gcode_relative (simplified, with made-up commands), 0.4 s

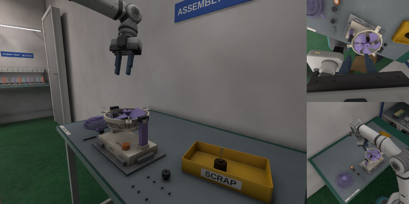R 514 -195 279, -34 -10 -94, 27 -96 0, 34. Base. Camera 98 -593 275, 83 53 -19, 54 -84 1

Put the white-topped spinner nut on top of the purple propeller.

G91 G1 X55.7 Y70.2 Z-67.2 A2.0 B-7.9 C-12.4 S33.9
